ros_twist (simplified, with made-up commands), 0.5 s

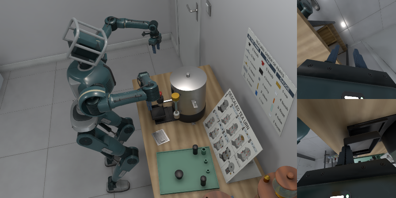R 346 -89 59, 0 -57 -82, 100 0 0, 2. L 490 417 132, 1 0 -100, 65 76 1, 44. Base. Camera 287 -1345 1432, 3 70 -71, 98 -16 -11

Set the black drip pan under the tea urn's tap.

right_twist: {linear: {x: 0.021, y: -0.004, z: -0.010}, angular: {x: -0.08, y: -0.10, z: 0.00}}
right_gripper: {position: 0.000}
left_twist: {linear: {x: 0.000, y: 0.000, z: 0.000}, angular: {x: 0.00, y: 0.00, z: 0.00}}
left_gripper: {position: 0.045}
cmd_vel: {linear: {x: 0.000, y: 0.000}, angular: {z: 0.000}}
